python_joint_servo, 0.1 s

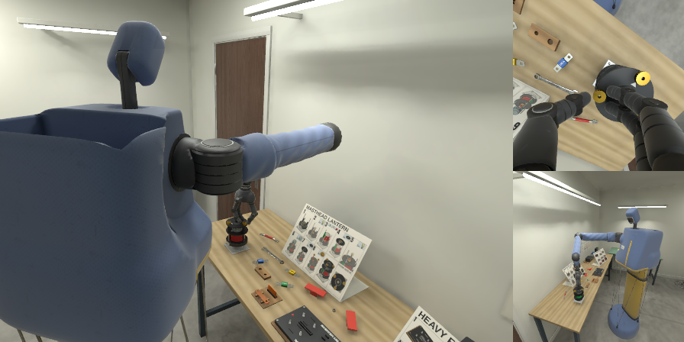R joints 92 33 -111 105 -71 -4 88, 717 -147 1039, 0 0 -100, 28 96 0, 25, tips 0 -24 177, 15 23 178, -15 23 178. Torso joints 935. Base. Camera -627 -501 1780, 92 21 -32, 23 -97 3
arm.servo_j([1.609, 0.582, -1.938, 1.839, -1.231, -0.066, 1.530])
arm.gripper.move(0.025)
arm.move_thumb(0.000, -0.024, 0.177)
arm.move_index(0.015, 0.023, 0.178)
arm.move_middle(-0.015, 0.023, 0.178)
torso.move(0.935)
base.move(0.000, 0.000, 0.000)

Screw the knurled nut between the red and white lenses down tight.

arm.servo_j([1.637, 0.570, -1.986, 1.838, -1.192, -0.050, 1.100])
arm.gripper.move(0.026)
torso.move(0.937)
